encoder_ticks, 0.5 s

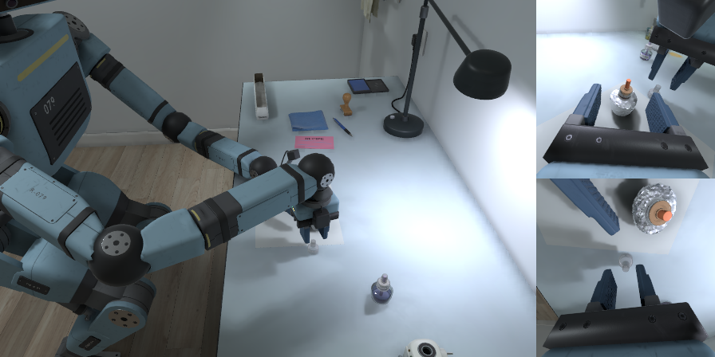R joints 69 30 -69 67 -110 92 -73, 746 -276 63, 0 0 -100, 96 29 0, 32. L joints 43 -5 -50 62 -149 14 -2, 750 -172 52, 68 -71 -16, -72 -69 0, 70. Torso joints 198. Camera 664 -948 739, -2 79 -61, 100 -1 -4
2837,2392,1260,2812,795,3092,1215,32,2542,1988,1481,2749,354,2209,2024,70,198

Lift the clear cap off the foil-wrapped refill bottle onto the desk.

2838,2519,1303,3034,736,3054,1291,47,2535,2109,1490,2997,398,2444,2050,73,198
